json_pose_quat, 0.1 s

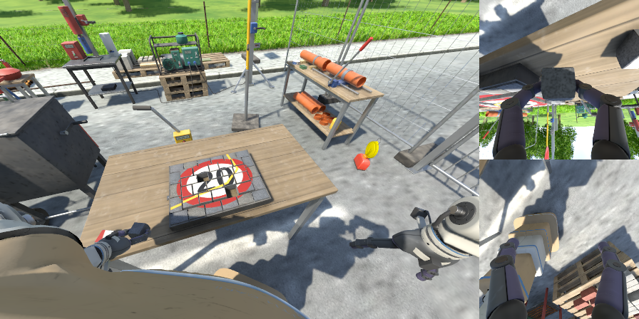R 307 -296 1007, 0 0 -100, -14 -99 0, 126, tips 0 -74 146, 0 74 147. L 154 448 877, 61 18 -77, -28 96 0, 41, tips 0 28 145, 0 -29 146. Base. Camera 87 28 1486, 64 24 -73, 35 -94 0
{"right": {"position": [0.307, -0.296, 1.007], "rotation": [0.000, -0.998, 0.070, 0.000], "gripper": 0.126, "thumb": [0.000, -0.074, 0.146], "index": [0.000, 0.074, 0.147]}, "left": {"position": [0.154, 0.448, 0.877], "rotation": [0.332, -0.134, 0.932, 0.048], "gripper": 0.041, "thumb": [0.000, 0.028, 0.145], "index": [0.000, -0.029, 0.146]}, "base": [0.000, 0.000, 0.000]}

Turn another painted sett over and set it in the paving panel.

{"right": {"position": [0.308, -0.295, 1.007], "rotation": [0.001, -0.998, 0.070, 0.000]}, "left": {"position": [0.167, 0.461, 0.892], "rotation": [0.238, -0.059, 0.970, 0.012], "gripper": 0.026, "thumb": [0.000, -0.002, 0.133], "index": [0.000, 0.015, 0.125]}}
